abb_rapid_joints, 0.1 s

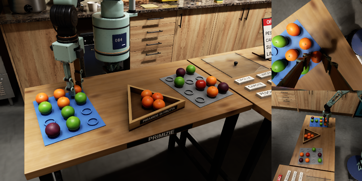R joints 41 51 97 0 33 -79, 648 -539 43, 0 0 -100, -62 79 0, 51. Torso joints 149. Base. Camera 1545 -789 591, -70 47 -53, 55 84 2
MoveAbsJ [41.1,50.6,96.9,0.0,32.5,-79.2], vmax, fine, tool0;
g_MoveTo 50.8;
Set_torso [149.1];
Set_base [0.0,0.0,0.0];

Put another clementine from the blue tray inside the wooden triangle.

MoveAbsJ [41.1,49.8,97.1,0.0,33.2,-79.3], vmax, fine, tool0;
g_MoveTo 48.3;
Set_base [0.1,0.2,0.0];
